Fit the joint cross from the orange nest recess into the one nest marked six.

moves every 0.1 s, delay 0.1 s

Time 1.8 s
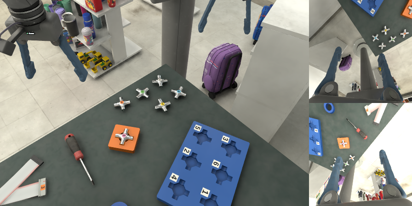C551 R434611364500600500400500509124e505562404 L550614413500600500400500509124e626548448

hold
Re500491502
Re501477506
Re500464510
Re498458513
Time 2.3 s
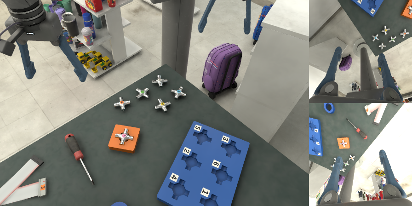C551 R434612364500600500400500509124e505560404 L550614413500600500400500509124e626548448

Re495456515
Re491456516
Re488456517
R500500500500500500460e484457518
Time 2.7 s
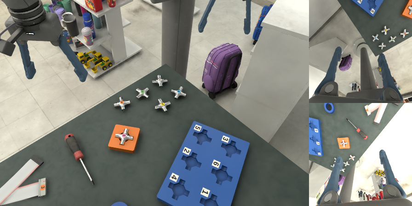C551 R434612364500600500400500509124e503545409 L550614413500600500400500509124e626548448

R506505499499496500460e488466516
R513511498499491499460e498481512
R521518497498485499500e509496507
R525523496497481498500e514504503
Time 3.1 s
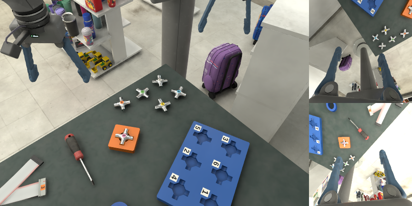C551 R435613363501600499400501505124e499532414 L550614413500600500400500509124e626548448

R527527496496478498463e515507502
R528528495496477497500
R528528495496477497500
R527528496496477497500
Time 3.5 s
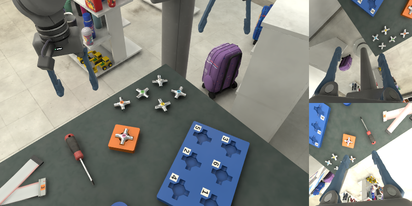C551 R446623362504600496403503476076e504534416 L550614413500600500400500509124e626548448

R526529496496477497500
R526530496496477497500
R525531496496477497500
R524531497496477497500
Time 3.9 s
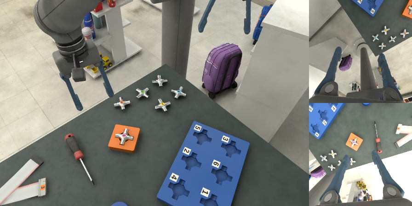C551 R455633360510599493414505450076e508538415 L550614413500600500400500509124e626548448

R523532497496477497500
R522532497496477497500
R520533497496477497500e501514493
R519534497496477497500e499515492
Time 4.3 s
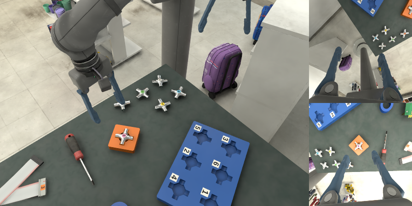C551 R463645359515599492431505428076e510543413 L550614413500600500400500509124e626548448

R517535497496477498500e500519491
R516536497496477498500e502525490
R514537499496477497500e501527489
R511537499496477497500e497527489
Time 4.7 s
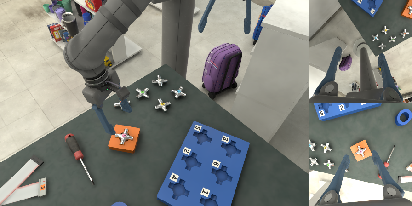C551 R469657358520598493454503411076e510550410 L550614413500600500400500509124e626548448

R508534499497480497500
R505530500497483498500
R503524500498489499500
R501518501
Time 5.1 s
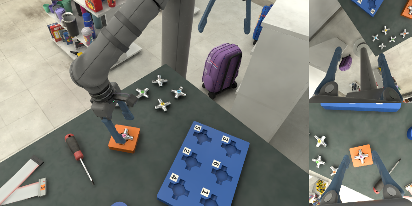C551 R472667358525597495475501403076e509558406 L550614413500600500400500509124e626548448

R500510500
hold
hold
hold
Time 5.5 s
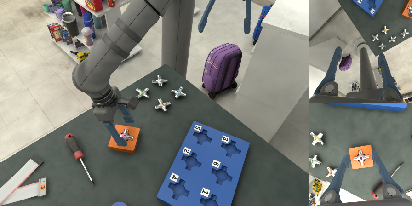C551 R472672358525597495480500402076e509562405 L550614413500600500400500509124e626548448

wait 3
R500508499
R500515500
R500519500
R500517500
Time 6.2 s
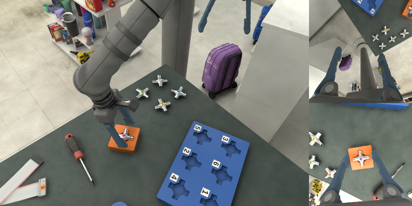C551 R472674358525597495480500402076e509563405 L550614413500600500400500509124e626548448

R500511500
R500506500
hold
R500501500
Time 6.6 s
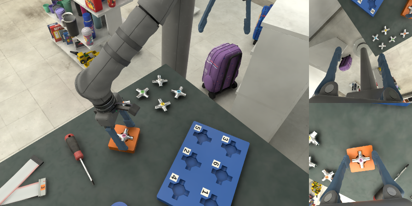C551 R472679358525597495479500402076e508567404 L550614413500600500400500509124e626548448

hold
R500501500500500500490
R500501500500500500490
R500501500500500500490
R500501500500500500490
R500501500500500500490
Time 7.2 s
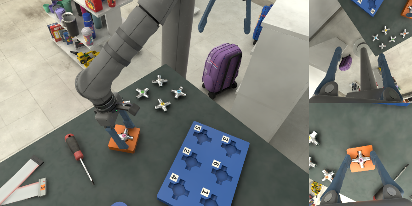C551 R472679358525597495479500402065e508567404 L550614413500600500400500509124e626548448

R500501500500500500490
hold
hold
R500501500500500500492
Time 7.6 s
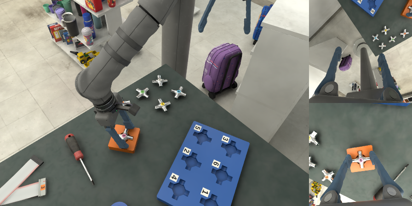C551 R472679358525597495479500402061e508567404 L550614413500600500400500509124e626548448

hold
hold
R500493500
R502484499
R510475495500501500500
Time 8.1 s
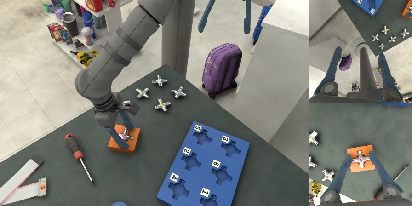C551 R472679358525597495479500402061e508567404 L550614413500600500400500509124e626548448

R521471490500502500500e510479510
R536473482500504500500
R549478477500505499500
R558485473500506499500
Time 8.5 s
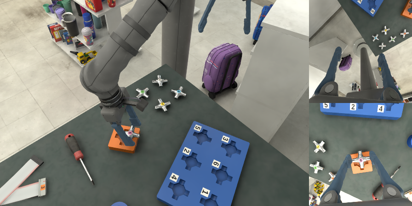C551 R478670355525597494477500403061e512560407 L550614413500600500400500509124e626548448

R561489471500506499500
R562492471500506500500
R562495471499506500500
R562497472499506500500e512507507
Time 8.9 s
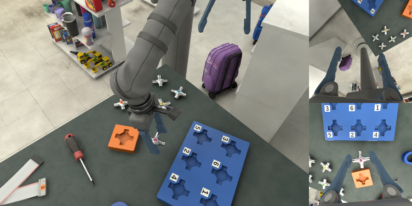C551 R501665345524597493469501405061e520560412 L550614413500600500400500509124e626548448

R562499471499506499500e504505502
R562501471500506499500e496503496
R562503471499506499500e493509493
R562506471499507499500e491516490
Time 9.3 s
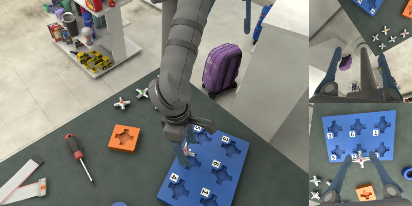C551 R523665335524597491463501407061e522563413 L550614413500600500400500509124e626548448

R560508472499507499500e489524488
R552511474499506499500
R542513478499504499500
R527515486e496538494
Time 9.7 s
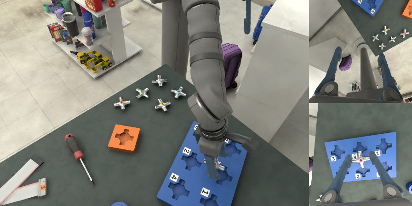C551 R544669326523597489456501410061e519571409 L550614413500600500400500509124e626548448

R515515493
R505511498
hold
hold
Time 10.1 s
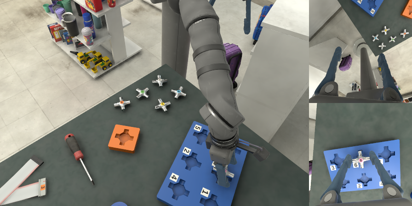C551 R549673323524596488455500411061e517582408 L550614413500600500400500509124e626548448

hold
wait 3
R501505500500501501500
R501509500
R501513501500501501500
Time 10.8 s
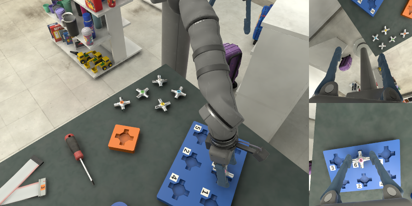C551 R549674323524596488454500411061e517582408 L550614413500600500400500509124e626548448

R500511500e502511502
R500510500e502511502
R500507500e502510502
R501504500e501505501
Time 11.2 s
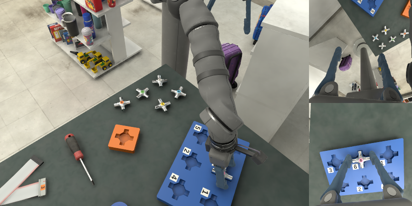C551 R549678323523597488454500411061e518587408 L550614413500600500400500509124e626548448

R500502500
hold
hold
hold
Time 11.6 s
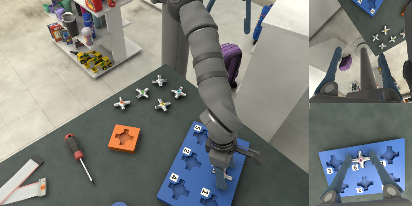C551 R549679323523597488454500411061e517588408 L550614413500600500400500509124e626548448

R500501500499500500511
hold
hold
hold
R501501501500500500500
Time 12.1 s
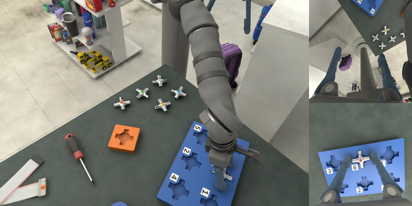C551 R549679323523597487454499411071e518588408 L550614413500600500400500509124e626548448

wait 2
R501501500
Re496497497
R501497500500500500518
R501485500
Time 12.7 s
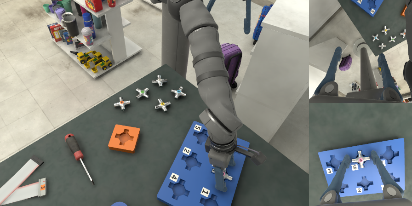C551 R549679323523597488454500411072e518587408 L550614413500600500400500509124e626548448

R500469500
R500452500e504460503
R500444500e502454504
R500442500e500457504
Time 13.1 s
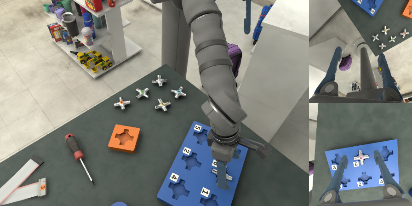C551 R549668323523597487454499411090e519579409 L550614413500600500400500509124e626548448

R500449501e502469506
R500468501
R500485500
hold
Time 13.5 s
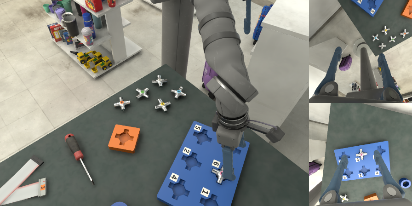C551 R549652323523597487454499411090e520567411 L550614413500600500400500509124e626548448

hold
hold
hold
hold
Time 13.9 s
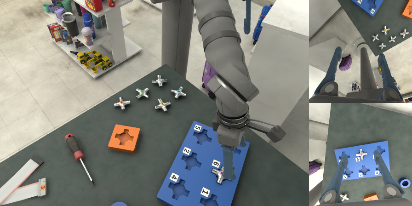C551 R549652323523597488454499411090e520567411 L550614413500600500400500509124e626548448

hold
hold
hold
hold
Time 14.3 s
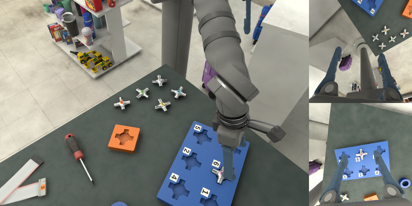C551 R549652323523597488454499411090e519567410 L550614413500600500400500509124e626548448

done
